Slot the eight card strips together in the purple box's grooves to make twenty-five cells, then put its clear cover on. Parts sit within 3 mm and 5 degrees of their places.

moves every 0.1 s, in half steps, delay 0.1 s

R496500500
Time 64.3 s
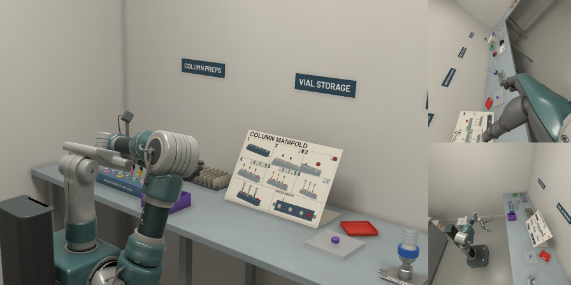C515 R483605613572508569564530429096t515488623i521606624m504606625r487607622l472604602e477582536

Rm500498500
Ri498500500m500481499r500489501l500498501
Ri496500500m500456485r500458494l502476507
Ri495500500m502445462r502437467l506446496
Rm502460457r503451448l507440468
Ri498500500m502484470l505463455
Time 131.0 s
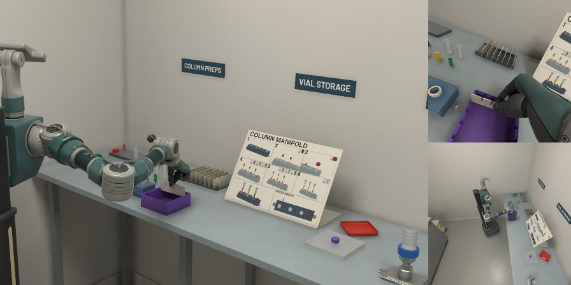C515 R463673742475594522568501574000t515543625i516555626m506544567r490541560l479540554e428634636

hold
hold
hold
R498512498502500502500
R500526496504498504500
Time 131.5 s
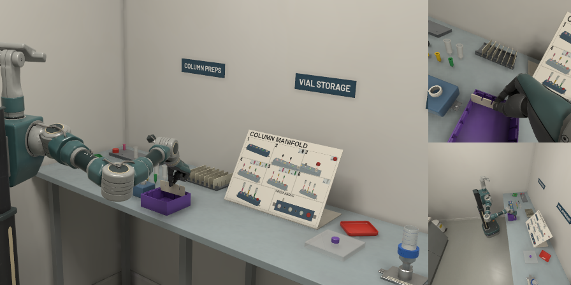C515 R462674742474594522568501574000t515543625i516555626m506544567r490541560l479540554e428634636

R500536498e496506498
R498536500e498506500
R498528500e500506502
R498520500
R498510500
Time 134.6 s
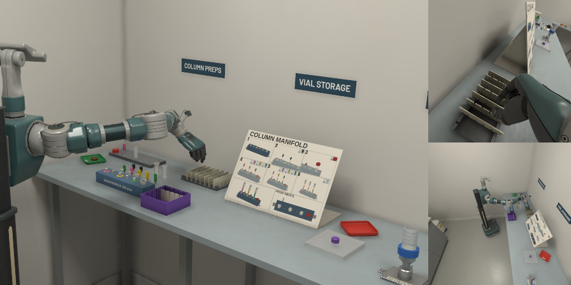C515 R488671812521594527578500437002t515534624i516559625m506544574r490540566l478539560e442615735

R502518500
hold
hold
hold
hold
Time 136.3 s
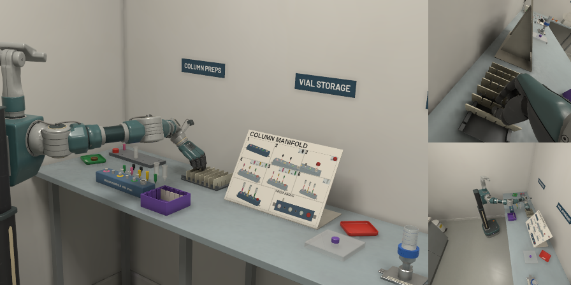C515 R489681813522594526576500435002t515534624i516559625m506544574r490540566l478539560e441619737

hold
Rt500502500i500498500
R498498500t500505500i500496500
Ri500495500
Rt500505500i500495500
R496498498t500504500i500495500
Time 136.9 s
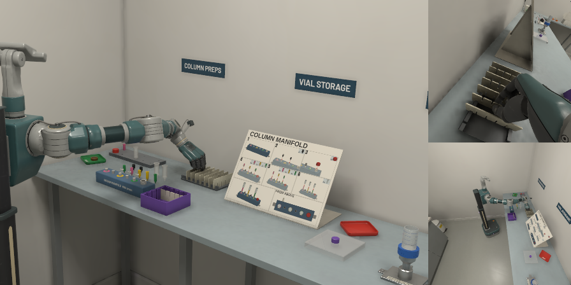C515 R489681813522594526576500435000t515539624i516555626m506544574r490540566l478539560e441619738

Rt500504500
Rt501503498i501495498m500500499l500500499
Rt501505497i501493497m500500497r500500497l501500497
Ri501494498
Rt500508498i501494498m500500497r500500497l501500497
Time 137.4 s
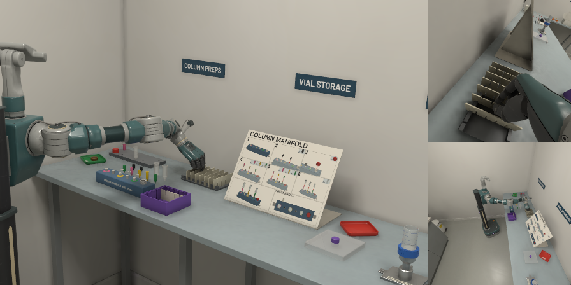C515 R489681813522594526576500435000t515539624i516552625m506544572r490540564l479539557e441619737

R496494498m500500497r500500497l500500498
R498480498m500500497l500501498
R498464498
R496442500i501493498m500500497r499501498l500501499
R494428495500498500500
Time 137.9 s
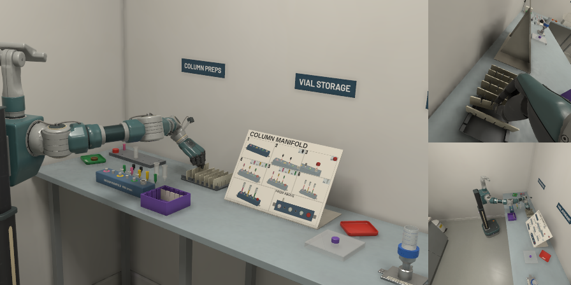C515 R489674813522594526576500435000t514541624i516553626m506544568r490540560l479540555e441616737

R490426477500488500500e518462464
R485434452498474500500
R475458425498460500500
R467482408498450500500
R463496404498446500500
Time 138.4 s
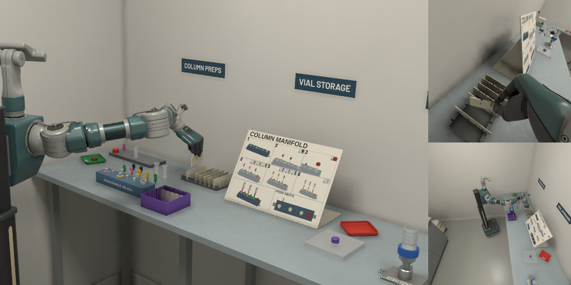C515 R484661799515594530591499458000t514540624i516553626m506544566r490541560l478540554e450610712

R461498406498446500500
R461498408496444500500
R463498406496444500500
R463498406498446500500t501506499r500501499l500500499
R463498406498446502500
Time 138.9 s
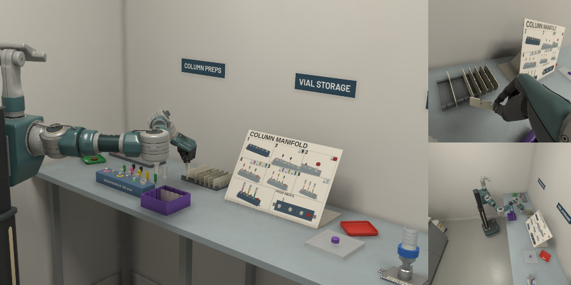C515 R472661771497595531599498513000t514540625i516553626m506544566r490541559l478541554e450620673

R463498406496444502500e452560377
R463500406496444500500e441564384
R463502406498444500500e432558393
R465502408498446502500e431548409
R466508414498450502500e433540425
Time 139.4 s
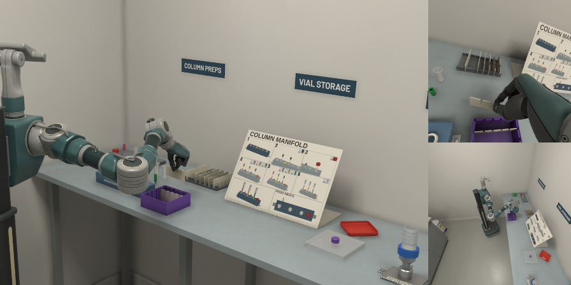C515 R462661746483596524580500560000t514540625i516553626m506544566r490541559l478540553e434635643

R471518427498456500500e440530440
R481526452498470500500e458520462
R490528475498484500500e478512484
R495518493
R498506500498498500500t502506498
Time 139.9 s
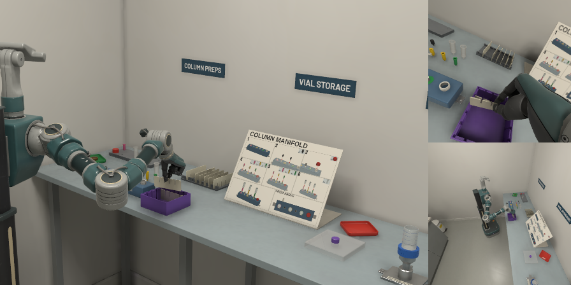C515 R458667736479596519567500574000t514540625i516553626m506544566r490541559l478540553e424640633

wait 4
R498500502
hold
R498500502
hold
hold
R498506502504506498500
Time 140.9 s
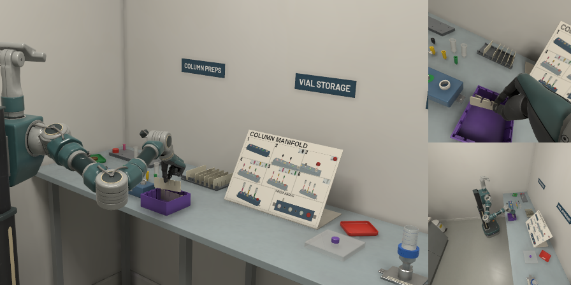C515 R458667737479596519567500574000t515540625i516553626m506544566r490541559l478540553e424640634

R500510502507514495500
R498508502505512494500
R498504502502506496500
R498510502
R498514500
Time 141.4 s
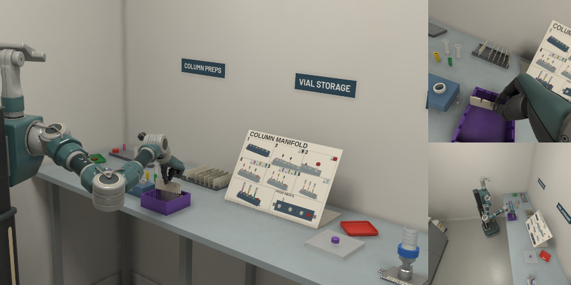C515 R458669737483596524572496569000t515540625i516553626m506544566r490541559l478540553e422641632

R496512502
R494506503
R496508504504500504500
R500512500507502509500
R502510498
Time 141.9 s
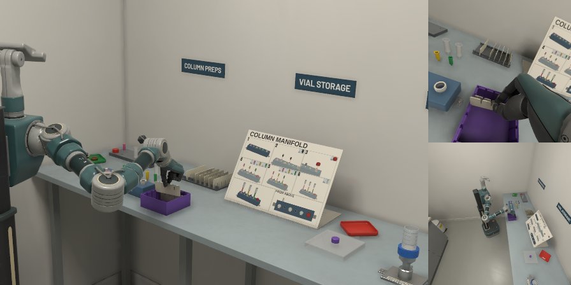C515 R458672737480595526573496568000t515540625i516553626m506544566r490541559l478540553e421641631

Re498510502
hold
hold
R498512498502498502500
R500526498502498504500
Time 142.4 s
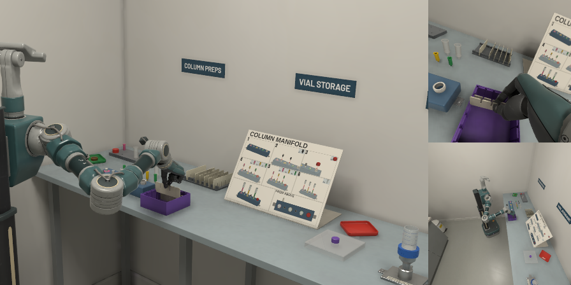C515 R458674737479594527573496569000t515540625i516553626m506544566r490541559l478540553e420643631

R500536498
R498536500
R498530500e494510499
R498520502
R498510502
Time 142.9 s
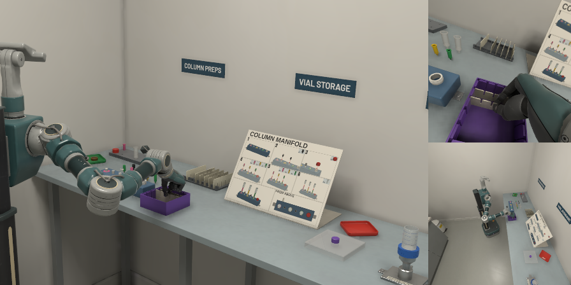C515 R458682737477593527572497569000t515540625i516553626m506544566r490541559l478540553e419644631

hold
hold
Rt501505498i501495498
R498496500t500502499i500498499
R498488502t500499500i500501500
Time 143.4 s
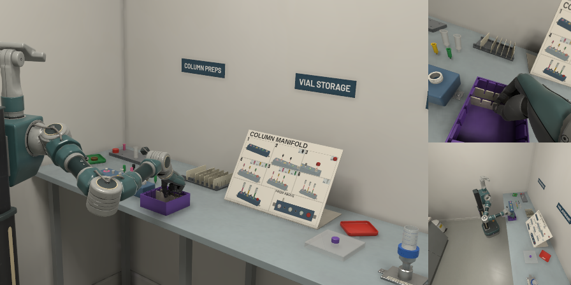C515 R458682737478594527572497569000t515540624i516554626m506544566r490541559l478540553e419644631

R498478502t500499500i500501500
R498466502t501498500i500502500
R498456504t501497500i500502500e508498505
R503448510500506500500t500495500i499506500m500500501r500500501l500500501e517496514
R512446523500516500500i499505500m500500502r500499504l500500502e528490521
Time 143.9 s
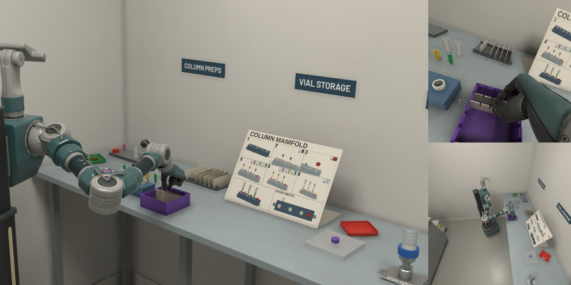C515 R459673738478594528574497567000t515536625i516557626m506544566r490541559l478540553e421643632

R525458551500532502500t500498500i500503500m500500502r500499504l500500503e552478541
R539476576500546502500i500501500m500500502r500499504l500500503e572468565
R545490589500552500500m500500502r500500502e578460580
R547496589500554500500m500500502r500500502l500500502e577450594
R545498589500556500500m500500502r500500502e572444604
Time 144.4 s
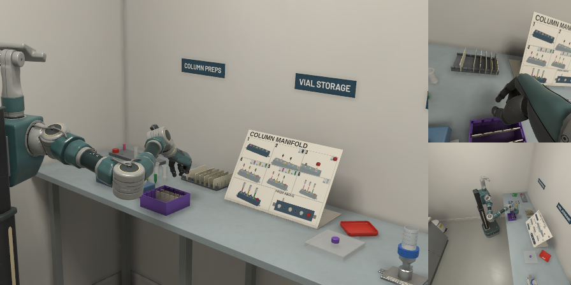C515 R470667757489593534594499533003t515534625i516560626m506544570r490540564l478540557e439633650

R545498589500556500500m500500502r500500502l501500501
R545498589500556500500m500500502
R546500587500556500500m500500502l501499501
R546500587500556500500m500500502
R545498589500556502500
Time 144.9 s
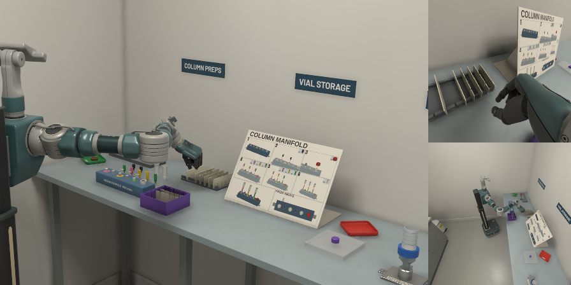C515 R484667780507594534598499482003t515534625i516560626m507544573r490540566l479540559e452615686

R543500589500556502500m500500501e492454658
R544502587500554500500e476466656
R540514578500550500500
R532526565500542500500
R518532540500526500500
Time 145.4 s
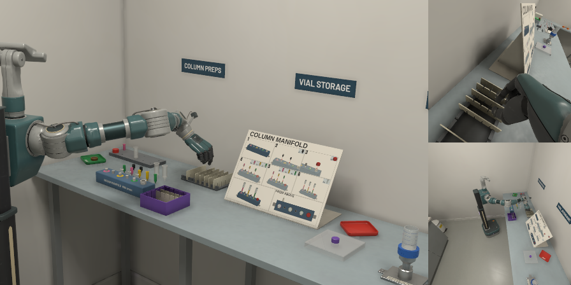C515 R497670803520594527579500439003t515534625i516560626m507544574r490540566l479539559e446609726

R508530517500512498500
R502518500
hold
hold
hold
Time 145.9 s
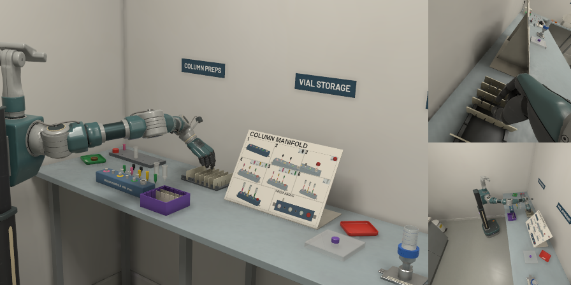C515 R498675805522594526576500435003t515534625i516560626m507544574r490540566l479539559e444612731

hold
hold
R498496498
R496496496
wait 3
R498512498
